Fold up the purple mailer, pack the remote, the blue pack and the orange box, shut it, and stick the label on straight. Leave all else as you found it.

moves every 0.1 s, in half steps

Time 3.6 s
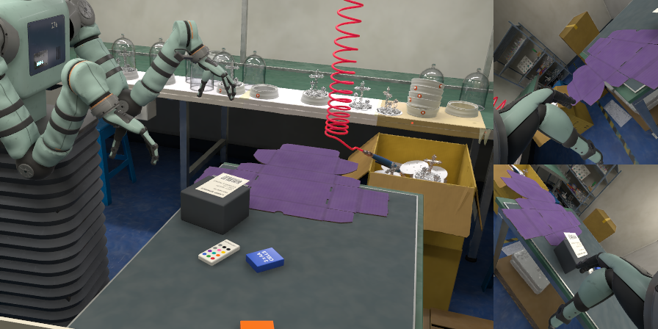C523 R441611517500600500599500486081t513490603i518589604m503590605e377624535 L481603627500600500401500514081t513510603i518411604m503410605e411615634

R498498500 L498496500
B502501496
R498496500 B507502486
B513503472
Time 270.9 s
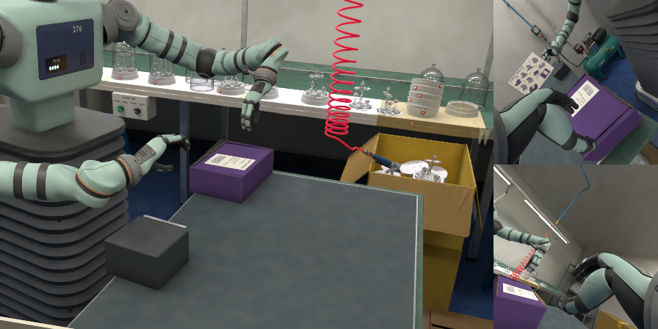C523 R467605501552549571553417518043t513511604i517567605m503567605e361595464 L508610583500600498539502592058t513496605i518426605m503426605e472585655

R481512420518514528500
R481514420518514528500
R481514420518514526500
R481514420518514526500
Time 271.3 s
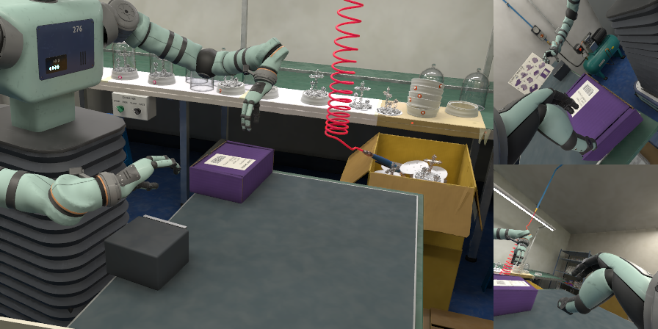C523 R463608483549549572571429500043t513511604i517567605m503567605e356590460 L508610583499600498539502592058t513496605i518426605m503426605e472585655

R481514420518514526500
R481514420516514526500
R481514422516514526500
R479516422518514528500
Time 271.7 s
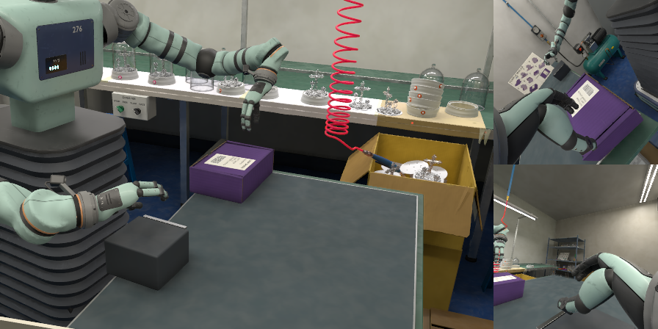C523 R459612465546549574583446484043t513511604i517567605m503567605e354584457 L508610583500600498539502592058t513496605i518426605m503426605e472585655

R477518422518514528500
R475520425516514526500
R472526427516514526500
R470530429516514526500
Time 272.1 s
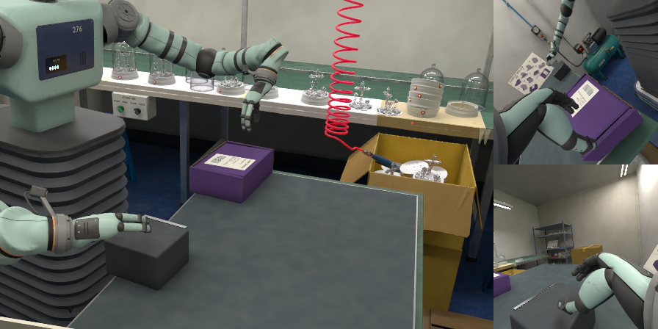C523 R453618447544548576589468469043t513511604i517567605m503567605e355579455 L508610583500600498539502592058t513496605i518426605m503426605e472585655

R469540438516514528500
R473550449518514528500
R487558480516514526500
R501560508513512522500
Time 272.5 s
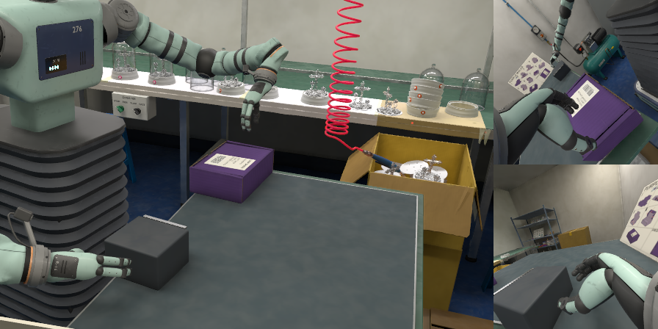C523 R448629437542547578590492457043t513511604i517567605m503567605e360580456 L508610583500600499539502592058t513496605i518426605m503426605e472585655

R504538514508508515500
R501514510503504508500
hold
R498498502
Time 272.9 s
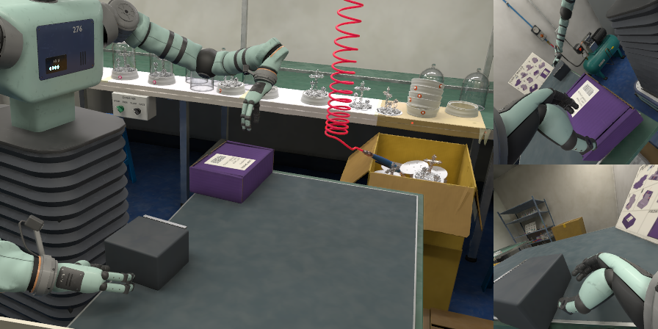C523 R449635439542547578588500453043t513511604i517567605m503567605e361582456 L508610583500600498539502592058t513496605i518426605m503426605e472585655

hold
hold
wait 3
R499494504
hold
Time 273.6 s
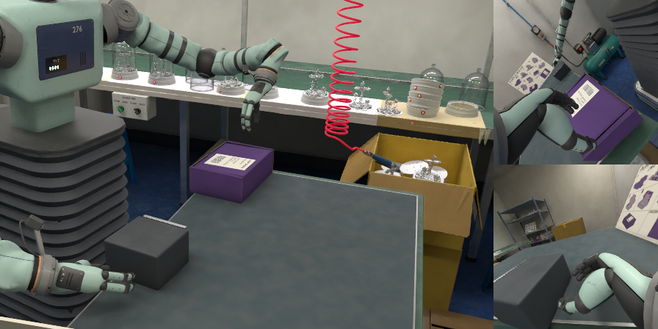C523 R449635439541547578588500453043t513511604i517567605m503567605e361582456 L508610583500600498539502592058t513496605i518426605m503426605e472585655

hold
hold
R506498517
R512500531
R510500525
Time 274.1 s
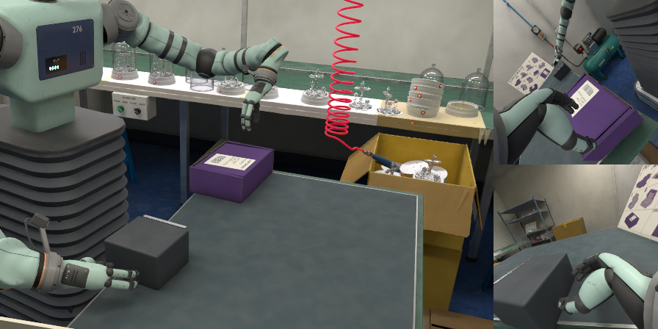C523 R451635442542547578588500453043t513511604i517567605m503567605e360582456 L508610583499600498539502592058t513496605i518426605m503426605e472585655

R504498516
R504496512
R504496512
R504496514
